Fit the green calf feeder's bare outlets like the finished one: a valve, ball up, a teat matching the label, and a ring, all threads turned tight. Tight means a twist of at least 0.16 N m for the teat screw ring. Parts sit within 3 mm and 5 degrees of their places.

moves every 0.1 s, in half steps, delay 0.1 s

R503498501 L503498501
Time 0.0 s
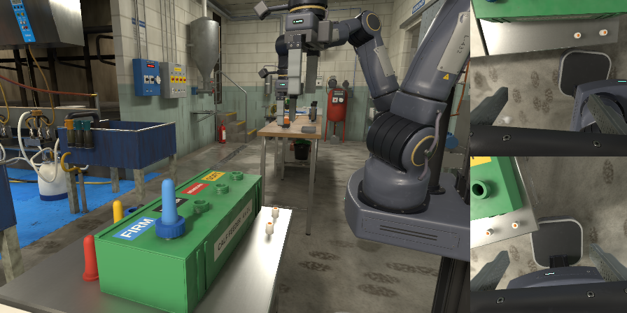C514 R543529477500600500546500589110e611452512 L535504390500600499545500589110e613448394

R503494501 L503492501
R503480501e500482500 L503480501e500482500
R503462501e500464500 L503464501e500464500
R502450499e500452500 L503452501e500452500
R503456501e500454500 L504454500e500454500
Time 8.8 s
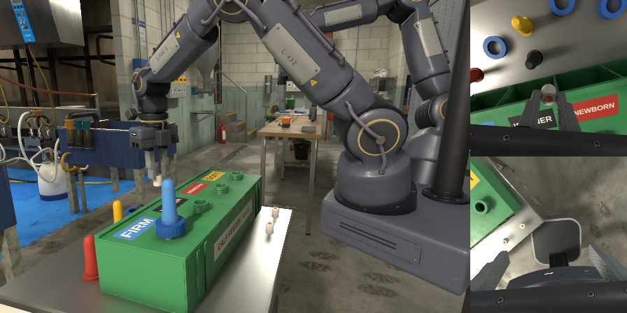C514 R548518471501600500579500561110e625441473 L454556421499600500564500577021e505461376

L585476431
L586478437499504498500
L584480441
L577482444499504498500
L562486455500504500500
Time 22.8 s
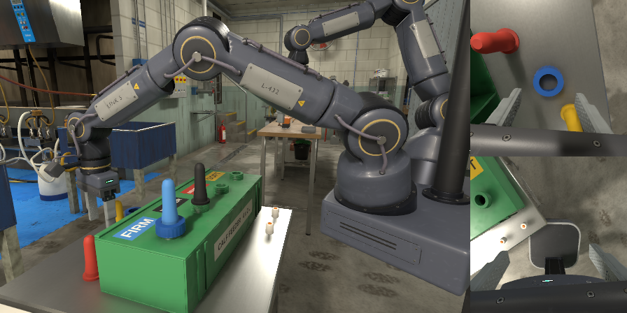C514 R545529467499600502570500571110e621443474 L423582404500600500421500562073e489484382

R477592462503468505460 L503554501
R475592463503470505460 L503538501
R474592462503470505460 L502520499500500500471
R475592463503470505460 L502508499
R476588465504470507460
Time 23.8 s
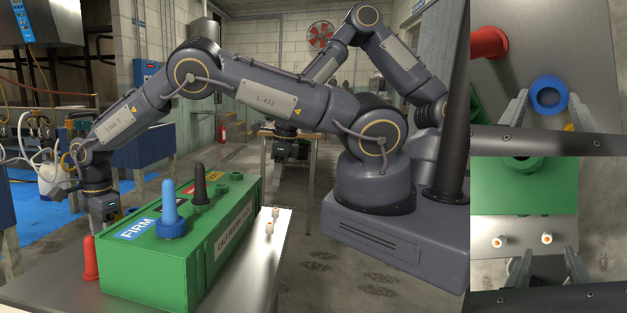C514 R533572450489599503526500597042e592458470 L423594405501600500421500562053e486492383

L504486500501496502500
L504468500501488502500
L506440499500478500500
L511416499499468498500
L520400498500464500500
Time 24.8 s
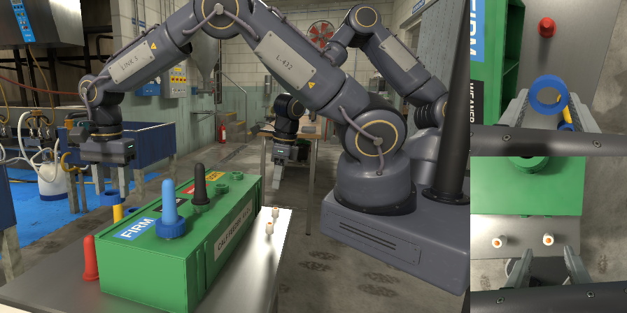C514 R533572450489599503524500597042e591459469 L433560404499600500402499521053e499468381

L582424492500462500500
L589430492500462500500
L595436491501462497500
R502500499 L598440492501460497500
L602444490500460500500
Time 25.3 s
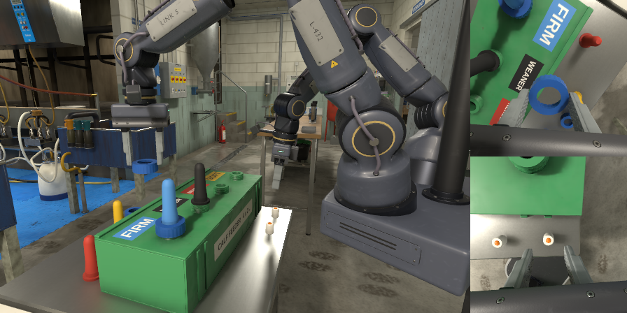C514 R533572450489599503524500597042e591459469 L455541402500600500401500486053e519450376

L602450490500462500500
L599460489499462498500
L589476492499462498500
L570496494499466498500
L544518497500474500500
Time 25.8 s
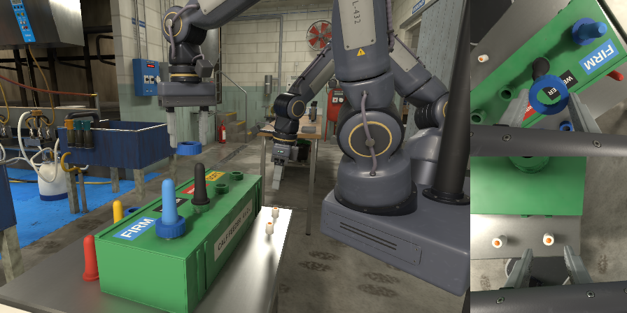C514 R533572450489599503524500597042e591459469 L479532399499600500412499453053e541440368

L521524497502482499500
L509514500
L504502500500498500500
hold
hold
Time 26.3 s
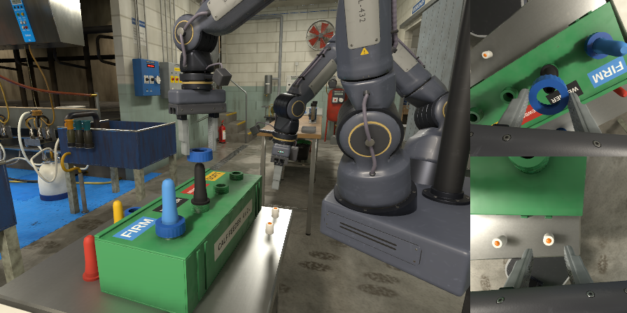C514 R532572450488599503524500597042e591459469 L483536399500600500417500444053e544440367

hold
hold
R504498500
hold
R504498500
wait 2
R503520501 L502518499500496500500
R503542501 L499542498500490500500
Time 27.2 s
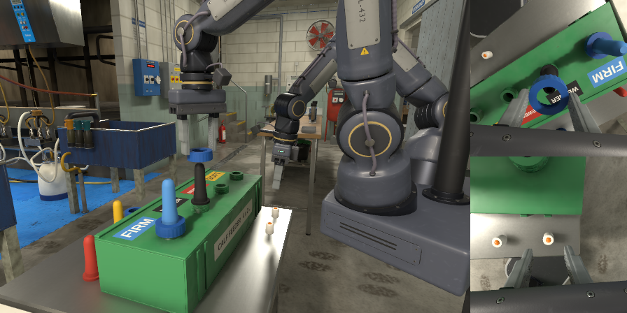C514 R533572450488599503524500597042e591459469 L483536399500600500417500444053e544440367

R502568499 L499570498500482500500
R502576499498500501500 L502584499500478500500
R504568498 L504582500500476500500
R504548500500500500475 L504566498501478502500
R504524498 L504546498499482503500
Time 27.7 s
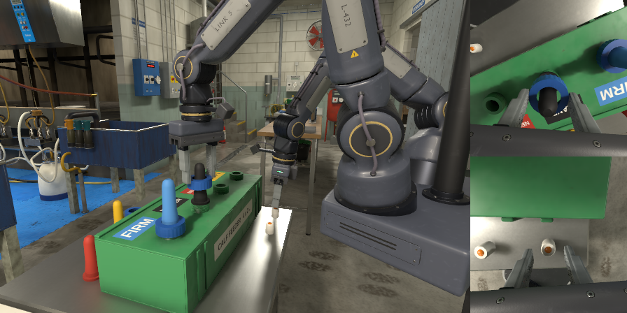C514 R533588450489599502524500597042e583467467 L482553399501600500426501432053e534442371

L504528498498486501500
L503516501500492500500
L503508501500504500500
L503502501500546500500
L503500501501590502500
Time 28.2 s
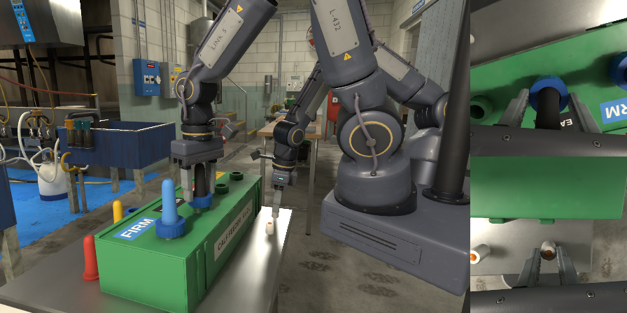C514 R533591450489599503524500597021e581468466 L482561399500600500433500426054e529444374

L503498501501614502500
R503496501500500500494 L502498499500616500500
R503478501500496500500 L502498499500616500500e493504488
R503454501501492502500e525478521 L502498499501616502500
R502424499500488500500e540464528 L502498499500618500500
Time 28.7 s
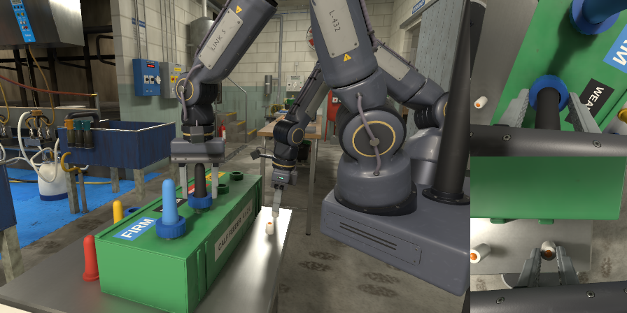C514 R533590450489599503523500597021e581468467 L483561399500600500400500508053e528445372

R504402498500486500500e554456528 L502498499500618500500
R505392493500484500500 L500498500501620502500
R506400490500484500500 L500498500501618502500
R489416492500482500500 L500498500501618502500
R465434499500482500500 L500498500501616502500
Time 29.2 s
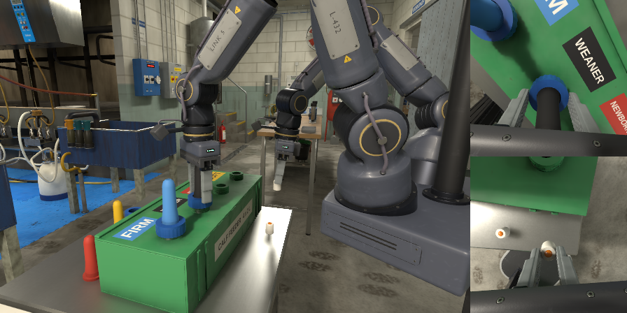C514 R533567449488599501511500599021e594457472 L483561399500600500457500590053e528445370

R433448511500484500500 L500498500501618502500
R411454521500484500500 L500498500501618502500
R402462526500484500500 L501498502501616502500
R405466527500484500500 L501498502501618502500
R427476521501486502500 L501498502501616502500e492506486
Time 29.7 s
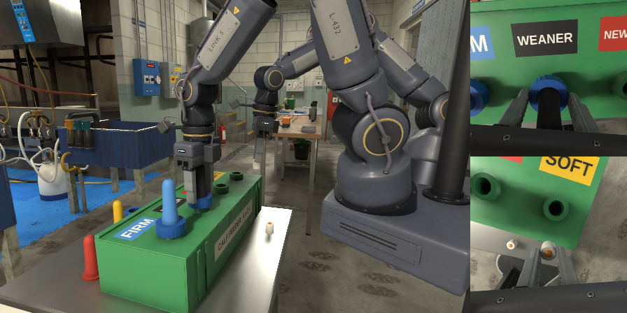C514 R515553452488599499495500600021e590462475 L483561398500600500557500582053e527446368

R449482514499490503500 L501498502501616502500
R474490507 L501498502503616501500
L501498502500618500500
L501498502500616500500
L501498502502618499500
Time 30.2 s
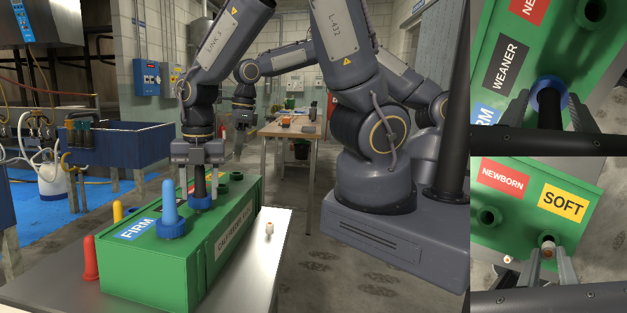C514 R503549455488599498488501599021e584468474 L482562398500600500600500493053e527447365

L503498501502616499500
L503498501500618500500
L503498501500616500500
L503498501500612500500
L503498501500588500500
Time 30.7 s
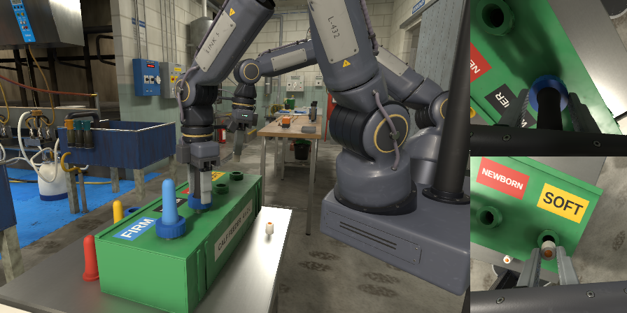C514 R503549455488599498488501599021e584468475 L482562399500600500544500410053e526448363

L503498501500562500512e495508487
L503498501500530500500
hold
hold
L504500500500492500500
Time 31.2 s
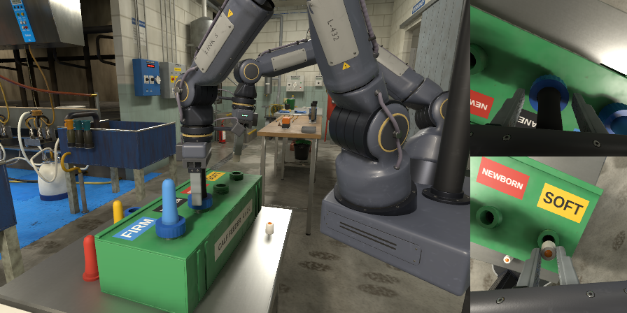C514 R503549455488599498488501599021e584468474 L482562399500600500498500400065e525449361

L504498498500456500500
L504498498500414500500
L502498499500392500500
L503498501500386500500
L503498501500388500500
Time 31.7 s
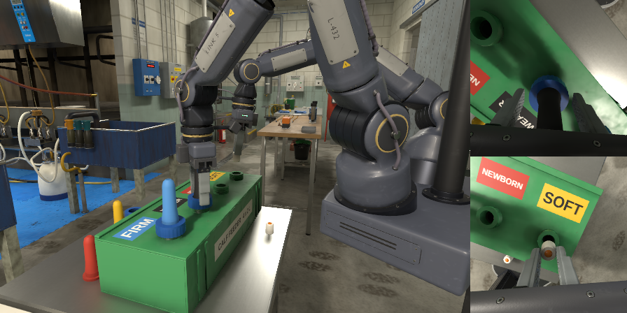C514 R503549455488599498488501599021e584468474 L482562399500600500547500412065e526448363

L504498498500386500500
L504498498500388500500
L502496499498384501500
L503498501498386501500
L503498501500388500500
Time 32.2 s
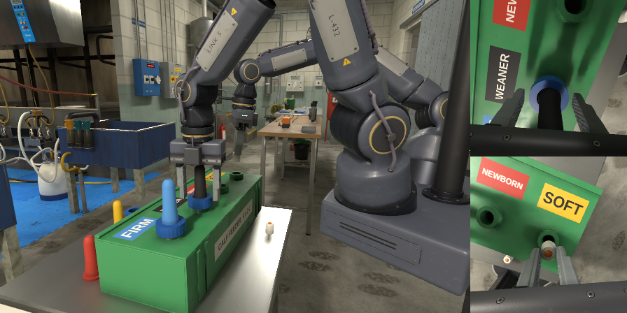C514 R503549455488599498488501599021e584468474 L482562399500600500600500492065e527447366

L504498500500386500500
L502498499500386500500e498500501
L502498499500386500500
L502498499500388500500
L503498501500388500500
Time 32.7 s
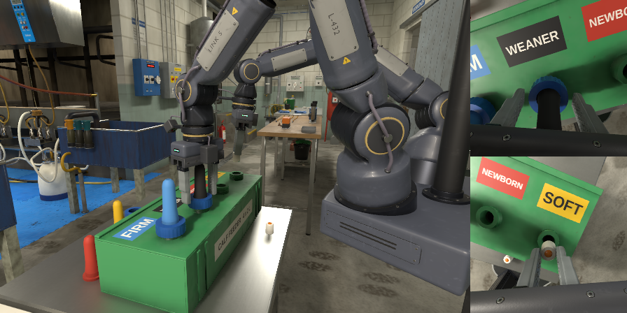C514 R503549455488599498488501599021e584468474 L482562399500600500560500580065e527446368

L504498500500388500500
L504498498500386500500
L502498499500388500500
L503498501500388500500
L503498501500388500500
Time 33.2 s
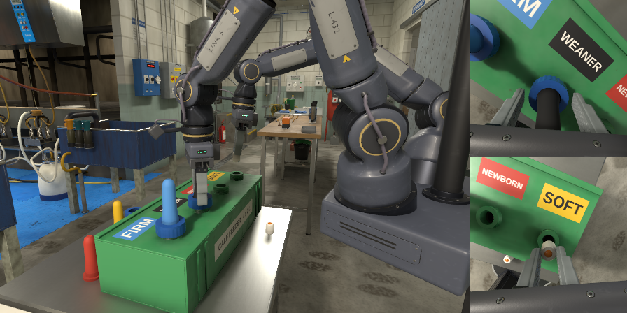C514 R503549455488599498488501599021e584468474 L482562399500600500464500593065e527445370

L503496501500388500500
L502496499500388500500
L504498498500384500500
L504498498500392500500e500500500
L503498501500430500500
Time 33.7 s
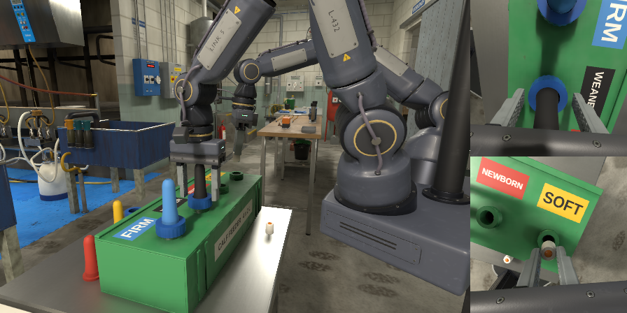C514 R503549455488599498488501599021e584468474 L482562399501600500402501520065e528445372

hold
hold
L504498500499500503479
hold
L502498499500500500500
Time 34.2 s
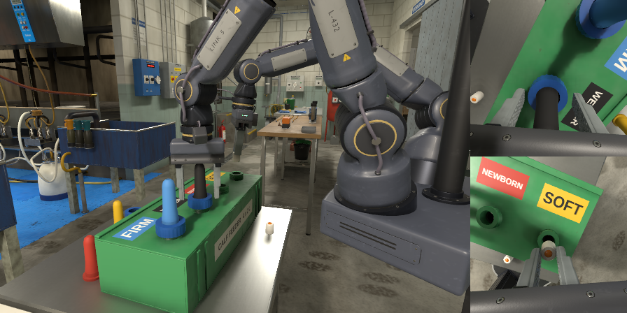C514 R503549455488599498488501599021e584468474 L482562399500600500401500489065e528445372

L502498499
hold
hold
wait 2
R502512499502500499500 L502500499500546500500
R499528498 L502500499500594500500
